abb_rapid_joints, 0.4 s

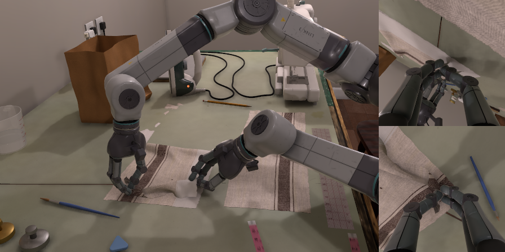R joints -20 144 3 70 -30 58 167, 741 -471 24, 12 0 -99, 99 4 12, 0, tips 0 -7 146, 12 5 147, -12 6 147. L joints 114 -14 -99 84 51 -48 5, 595 -382 29, 40 -62 -67, 47 77 -43, 0, tips 0 5 147, 12 -4 147, -12 -4 148. Torso joints 65. Camera 1016 283 564, -47 -76 -44, -83 55 -6
T_ROB_R: MoveAbsJ [-19.5,143.8,3.4,69.9,-29.6,58.4,166.7], vmax, fine, tool0;
T_ROB_R: g_MoveTo 0.0;
T_ROB_R: Set_thumb [0.0,-7.0,146.2];
T_ROB_R: Set_index [11.5,5.1,147.5];
T_ROB_R: Set_middle [-11.5,5.7,147.0];
T_ROB_L: MoveAbsJ [114.0,-13.6,-99.4,84.1,50.7,-48.3,4.7], vmax, fine, tool0;
T_ROB_L: g_MoveTo 0.0;
T_ROB_L: Set_thumb [0.0,4.9,146.5];
T_ROB_L: Set_index [11.5,-4.0,147.4];
T_ROB_L: Set_middle [-11.5,-4.5,147.6];
Set_torso [64.8];

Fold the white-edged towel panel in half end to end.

T_ROB_R: MoveAbsJ [-19.6,143.8,3.4,69.9,-29.6,58.4,166.8], vmax, fine, tool0;
T_ROB_R: Set_thumb [0.0,8.4,138.6];
T_ROB_R: Set_index [11.5,-7.3,141.7];
T_ROB_R: Set_middle [-11.5,-5.5,141.7];
T_ROB_L: MoveAbsJ [109.5,-12.9,-95.8,84.1,48.3,-51.2,17.4], vmax, fine, tool0;
T_ROB_L: Set_thumb [0.0,-7.6,140.7];
T_ROB_L: Set_index [11.5,5.8,143.1];
T_ROB_L: Set_middle [-11.5,5.6,142.5];
